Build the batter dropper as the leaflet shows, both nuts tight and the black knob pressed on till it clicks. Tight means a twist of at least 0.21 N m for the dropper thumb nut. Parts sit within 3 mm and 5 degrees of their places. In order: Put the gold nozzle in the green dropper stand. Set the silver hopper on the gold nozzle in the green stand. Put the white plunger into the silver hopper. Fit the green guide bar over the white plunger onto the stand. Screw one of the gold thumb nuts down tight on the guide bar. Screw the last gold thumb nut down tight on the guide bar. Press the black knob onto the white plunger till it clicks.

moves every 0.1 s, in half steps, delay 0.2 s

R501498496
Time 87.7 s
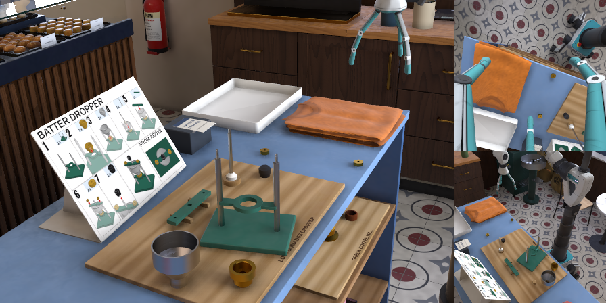C526 R608624647500600500437500422175t500404700i583548700m417548700e691533619

hold
R503496497
R505496497
R509496498499498502500
R513498497
R517498498497498503500e524520496
R519500497497496503500e526520494
R520500495497494505500e529524493
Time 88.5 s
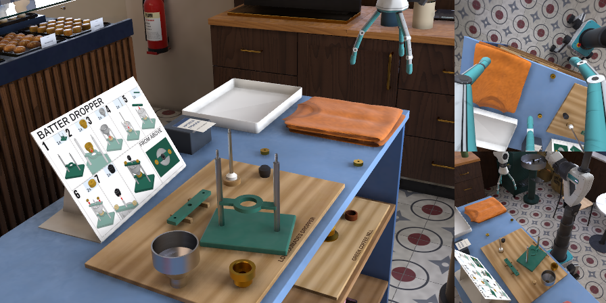C526 R609624647499600499438499422175t500404700i583548700m417548700e693534619

R520502493497494505500e533530492
R521504491494492507500e535538493
R520506489494490507500e537544493
R517508484492488508500e534550494
R513512481492486508500
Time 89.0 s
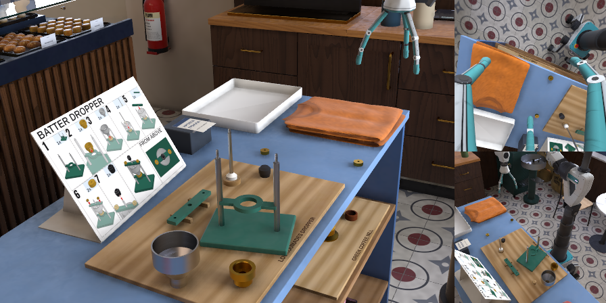C526 R613625647496600496441494420175t500404700i583548700m417548700e699539617

R508514475491484510500
R501516471491482510500e525566498
R492516467491478512500e518570501
R482516464491474512500e514574504
R473516460490472514500e504576507
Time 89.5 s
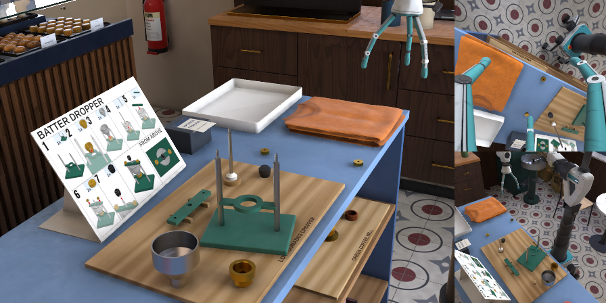C526 R615628643489599489450485415175t500404700i583548700m417548700e705549616

R462514455492468514500e493572511
R455512451492464514500e486570513
R448510447494462515500e477564517
R440506445494458515500e470558519
R434500444496456515500e459548522
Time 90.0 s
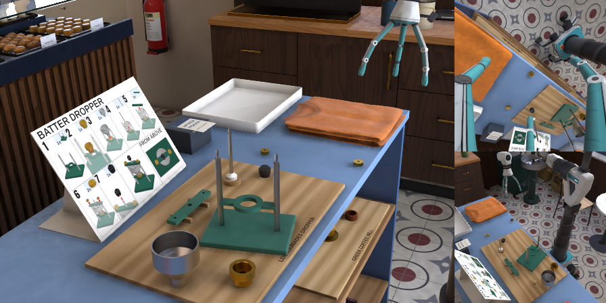C526 R609631634482596480472476407175t500404700i583548700m417548700e705566618

R431494441498452516500e450544524
R429488438500450515500e446538525
R428484436504448516500e435530527
R430478436507448514500e431518528
R431474439509448513500e429510527
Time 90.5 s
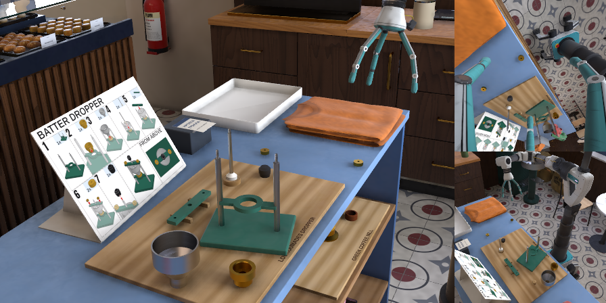C526 R595632622480594471506472404175t500404700i583548700m417548700e695578623

R435470440510448509500e423500527
R441468441513446507500e423492526
R444466444514448508500e428480523
R451466448515450506500e431474519
R456466454517452505500e431466517
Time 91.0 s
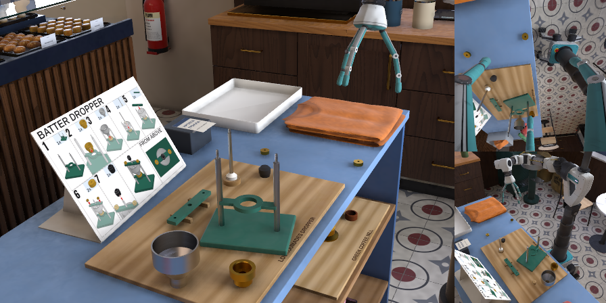C526 R580626609485594470548481415175t500404700i583548700m417548700e675580631

R462466457518454503500e436464514
R466466462520456501500e439458511
R472464466521458499500e446452509
R476466471521462499500e451450506
R480470474519466499500e453454504
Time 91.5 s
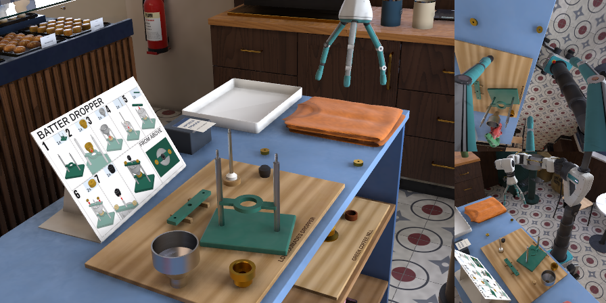C526 R572620601491597478573491432175t500404700i583548700m417548700e662573634

R485472479517470498500
R488474484517472496500
R491474487517476496500e472454497
R493478488516480496500e478452496
R494480490513484497500e486458496
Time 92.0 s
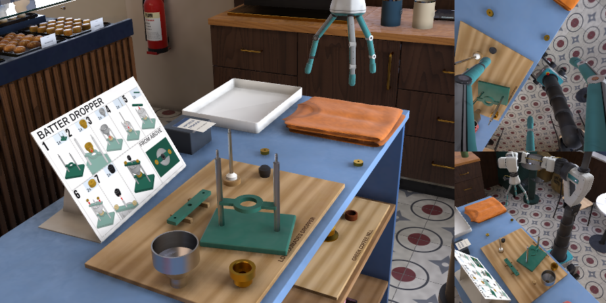C526 R568615597497599490588498452175t500404700i583548700m417548700e651564634

R496484491509486498500e490474497
R497488495507490498500e494484498
R499492496504494499500e501488498
R499494496e501494498
R499496496502498501500
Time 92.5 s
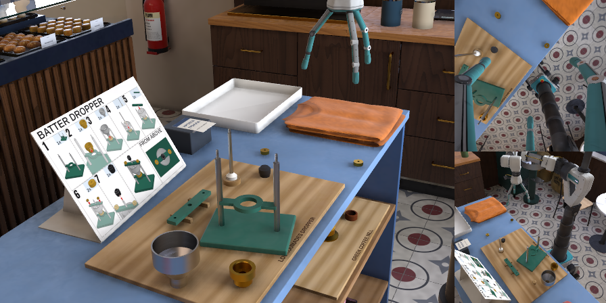C526 R567611597500600498593500463175t500404700i583548700m417548700e646556634

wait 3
R501498496
hold
R502496492
hold
hold
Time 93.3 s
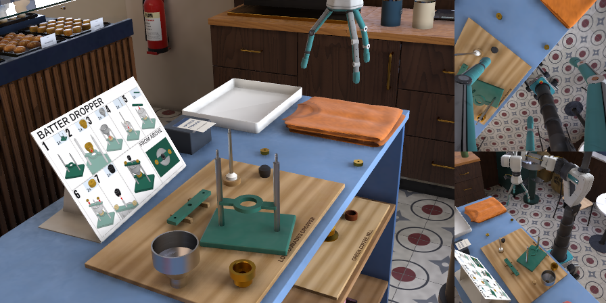C526 R567611597500600500594500465175t500404700i583548700m417548700e645555634

hold
hold
B500504500
B501515500
B502530500
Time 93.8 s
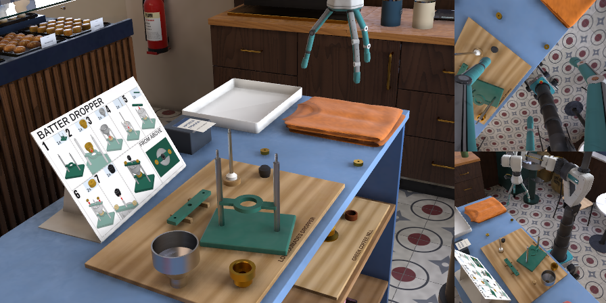C526 R567610596500600500594500465175t500404700i583548700m417548700e645555634

B503545500
B503555500
B503558499
B503554499
B503546500
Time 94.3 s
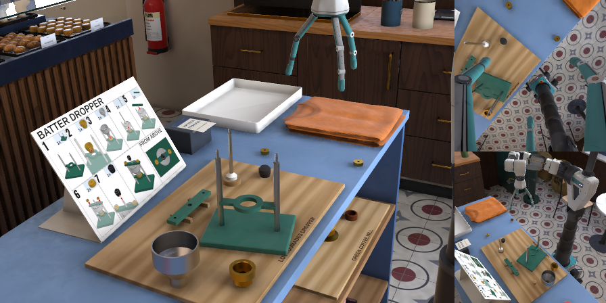C526 R553611581500600500594500465175t500404700i583548700m417548700e630554621

B502533500
B501517500
hold
hold
hold
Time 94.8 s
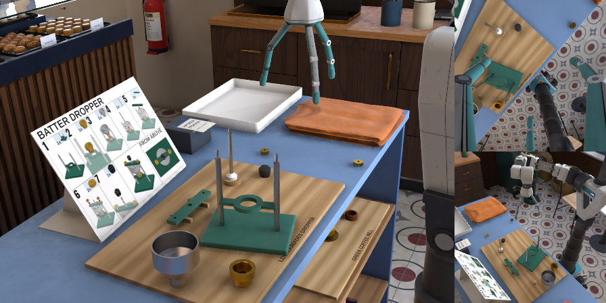C526 R539610565501600501594500465175t500404700i583548700m417548700e620555604

hold
hold
hold
hold
hold
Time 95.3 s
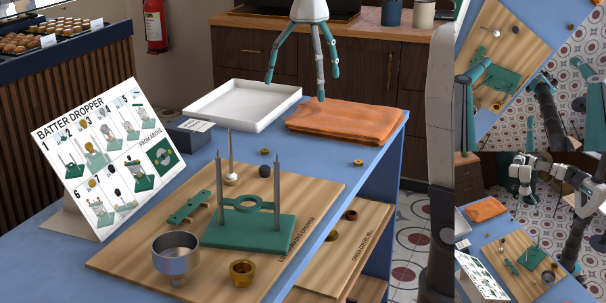C526 R542611569500600500594500465175t500404700i583548700m417548700e620555605

hold
hold
R492506482500502500500t500503500i498499500m502499500 B500500500
R481518460500506500500t500508500i493496500m507496500
R466532431500510500500t500512500i490494500m510494500
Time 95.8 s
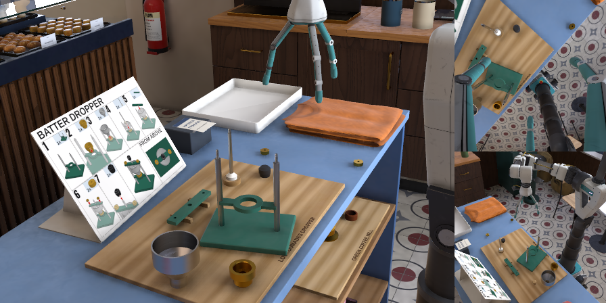C526 R541610567500600500594500465175t500404700i583548700m417548700e619555605

R453544409500512500500t500511500i490494500m510494500
R449550396500514500500t500511500i490495500m509495500
R446554391500516500500t500511500i490495500m510495500
R444556388500516500500t500511500i491495500m509495500
R446556389500516500500t500511500i491494500m509495500e397514465
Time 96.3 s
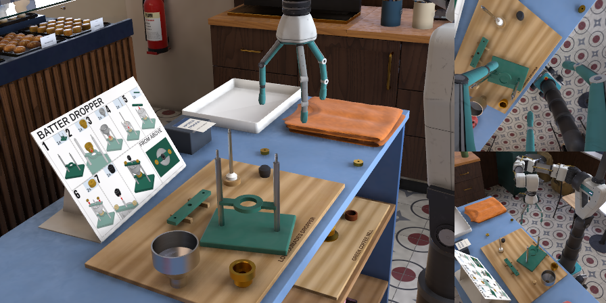C526 R532619552500600500591500458145t500421700i568540700m431540700e606557603

R446554389499516502500t500511500i491494500m509494500
R446556389499518502500t500511500i490494500m509494500
R446556389499518502500t500511500i490495500m510494500
R446558391499516502500t500511500i490494500m510495500
R445560393500516500500t500511500i490494500m510495500
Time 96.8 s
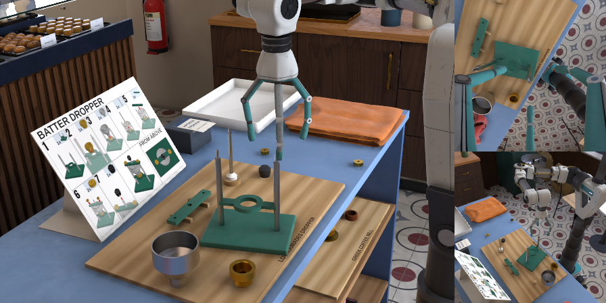C526 R520631529500600500585500447109t500440700i553530700m446531700e582560595

R447562393499516502500t500510500i490494500m510494500
R449566394499516502500t500505499i493496499m507496499
R450570398499514502500t500518497i478487496m522487496
R451576401500514500500t500501500i499500500m502499500
R456582408500514500500t500498501i504502501
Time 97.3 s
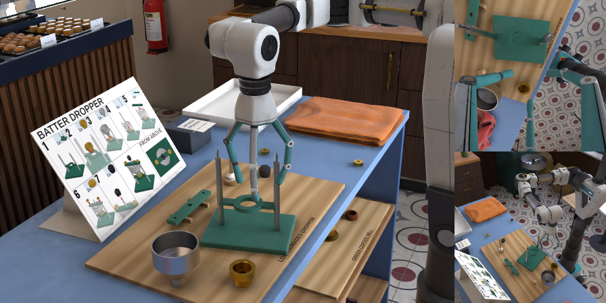C526 R508645507500600500578500437077t500455699i538522699m461523699e560567581

R462586422499512502500
R472586439499508502500
R481574462
R491560479499502502500
R496534491
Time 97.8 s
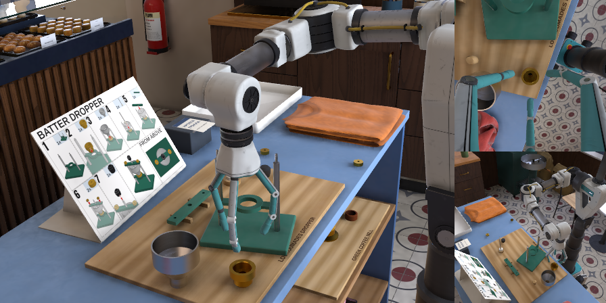C526 R500663490501600500572500431075t500456700i538522699m462522700e547578565

R501516496
hold
hold
hold
R502514499
R504528499
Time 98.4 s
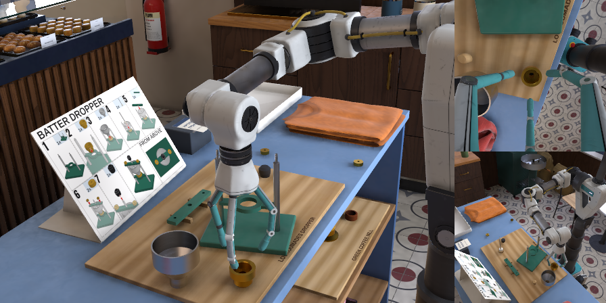C526 R499669489500600500572500430075t500456700i538522699m462522700e546582563

R505542497
R503546497
R501544498
R501540498
R501526496
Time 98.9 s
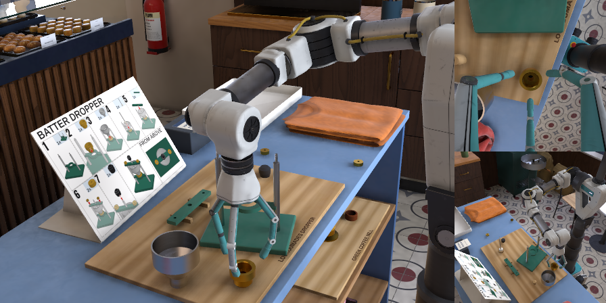C526 R500676489500600500572500430075t500456700i538522699m462522700e547587562

hold
hold
hold
R501498498
hold
hold
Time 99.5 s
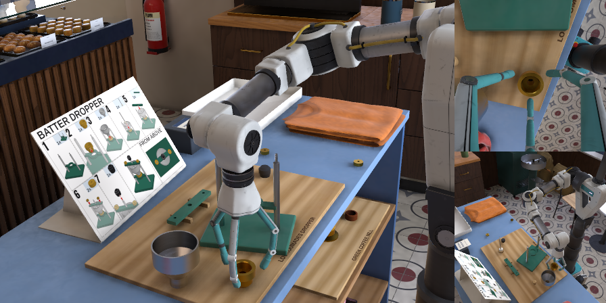C526 R500680489500600500572500430075t500456700i538522699m462522700e547588562

hold
R500498500
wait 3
Rt500503500i497499500m502499500
Rt500508500i493496500m507496500
Rt500512500i489494500m510494500
Rt500511500i490494500m510494500
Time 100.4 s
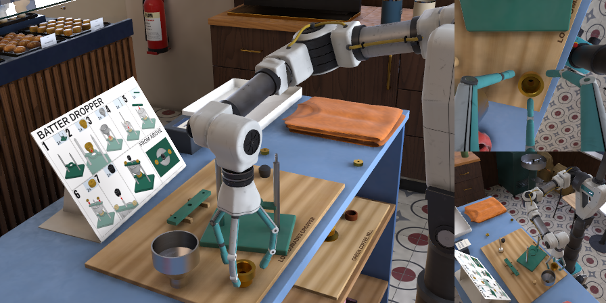C526 R499680489500600500572500430072t500458700i537521700m463521700e547588562

Rt500505499i494497499m506497499
Rt500509498i488493497m512493497
Rt500514496i481489494m520489494
Rt500515496i479488494m521488494
R499494498
R501476498
R501450498
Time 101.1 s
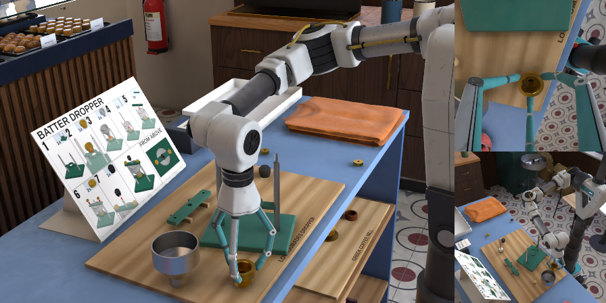C526 R499680489500600500572500430048t500471698i527515699m473515699e547588562

R500414506
R502386515
R504372532
R507370545
R508378564
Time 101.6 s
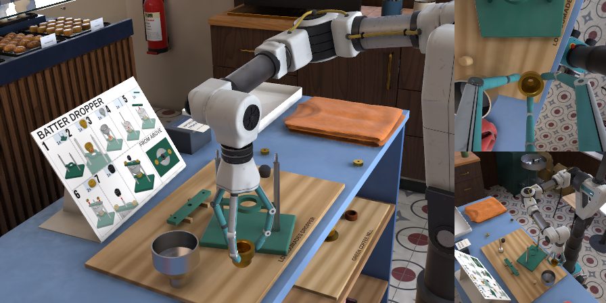C526 R499666491500600500572500430048t500471698i527515699m473515699e547582564

R508388581e548434562
R509406600e556442564
R511420610
R512440621
R512452623
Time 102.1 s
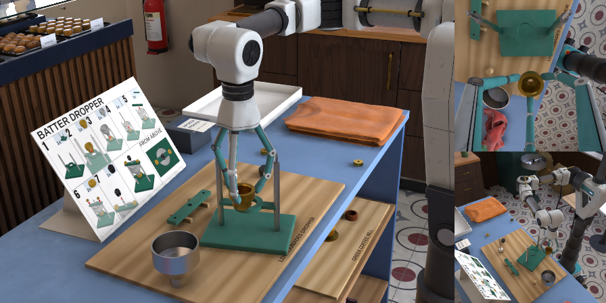C526 R501643507500600500572500430048t500471698i527516699m473515699e555568576

R510480612
R511514594
R507552560
R505576530
R500578508
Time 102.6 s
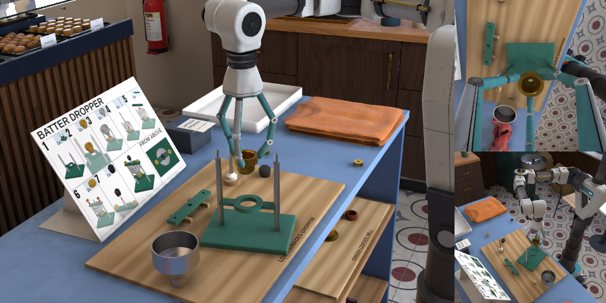C526 R504638532500600499572500430048t500471698i527515699m473515699e571564589

R499562498
R499536496
R501514496
hold
hold
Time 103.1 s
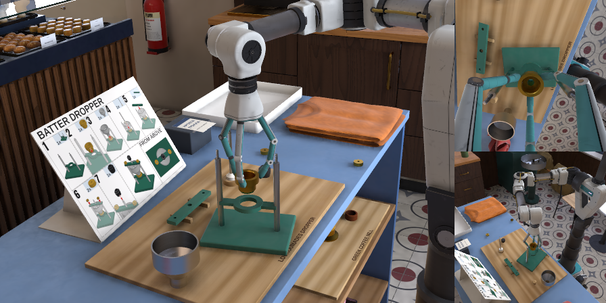C526 R504652534500600500572500430048t500471698i527516699m473515699e573572590

hold
R501508496
R502520494
R502532494
R501536496t500513497i480488494m521490494
R501538496
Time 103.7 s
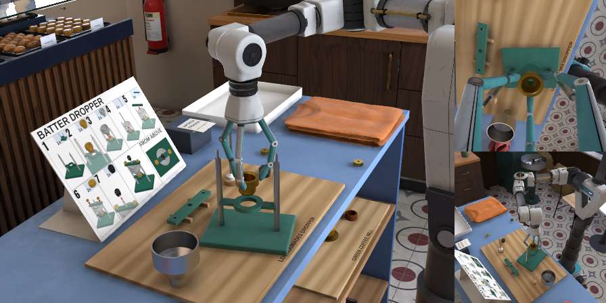C526 R504654534500600500572500430048t500471698i527516699m473515699e573573590

R501538498
R501536496
R501532496
R501520496
R501508498
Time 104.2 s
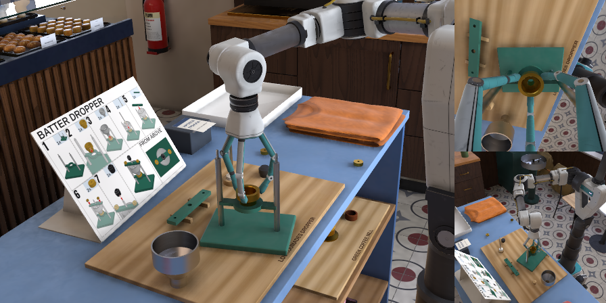C526 R504662534500600500572500430048t500471698i527515699m473516699e573577589

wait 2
Rt500507499i490494498m510494498
Rt500500501i500500501m500500501
R501496498t500499500i501500500m499501500
R501492496t500499500i501501500m499501500
R501474496t500498499i501501499m499501499
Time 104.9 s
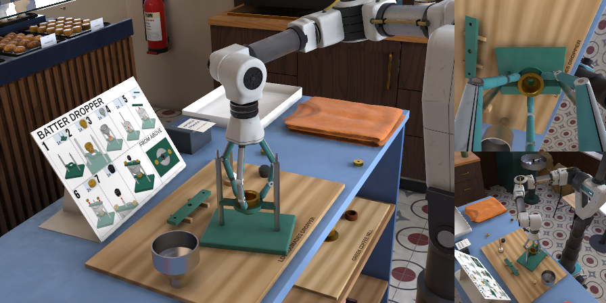C526 R504665534500600500572500430051t500470699i528516700m472516700e573579589

R501452496t500497500i502501500m498501500
R501418498t500491500i507504500m493504500
R499392498t500486500i511507500m488506500e504440507
R499374496t500483500i515509500m485508500
R498368493t500482501i515509500m484509500
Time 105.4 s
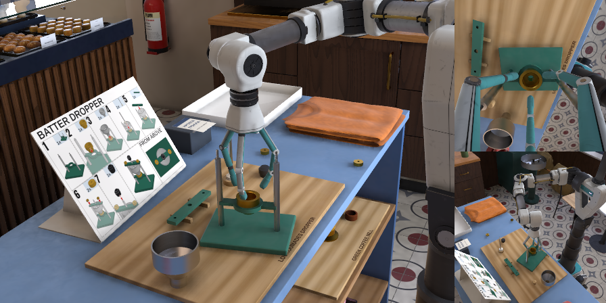C526 R504656534500600500571500430063t500462699i533519699m467520699e573576590

R492368483t500482501i516509500m484509500
R480376472i510506500
R461402451
R444436430
R429480414
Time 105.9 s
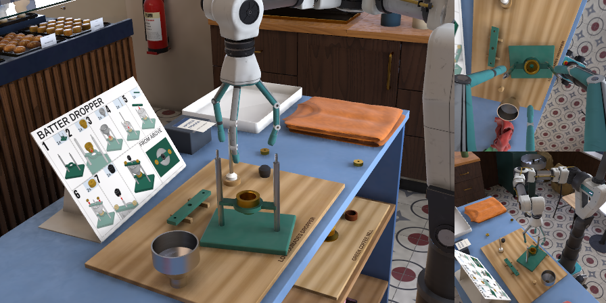C526 R502629532500600500571500430114t500436700i555532700m445532699e571561589

R423514406
R421542405
R423558406
R426568411
R430572412
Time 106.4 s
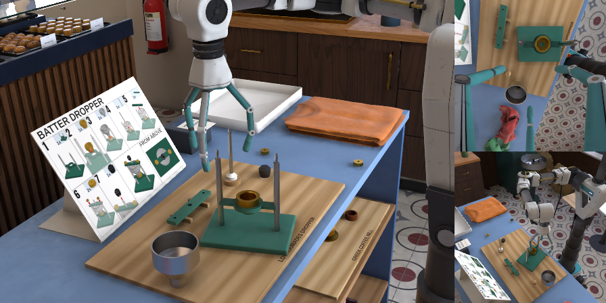C526 R487628514501600500572499430115t500436700i555532700m444532699e555559575

R431576416
R434580419
R442582429
R453580440
R471568461
